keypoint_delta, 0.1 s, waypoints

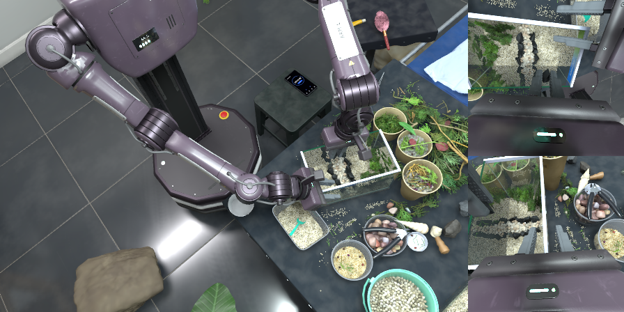R 120 1024 375, 72 67 17, 23 0 -97, 36. L 134 967 464, -15 99 -4, -96 -16 -22, 13. Camera 1155, -15 89 44, 99 16 0

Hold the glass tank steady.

R499500500509500465493500535 L499500499513502505487498498
